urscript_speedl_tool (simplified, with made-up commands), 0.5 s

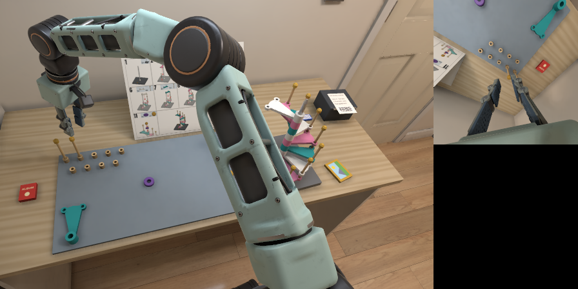R -335 595 528, -17 98 7, -41 -1 -91, 30. Base. Camera 770, 8 77 63, 99 -10 0

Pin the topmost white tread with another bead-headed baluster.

speedl(in_tool([-0.024, 0.017, 0.048, -0.01, -0.02, -0.03]), a=5)
rq_move(200)
set_base([0.000, 0.000, 0.000])
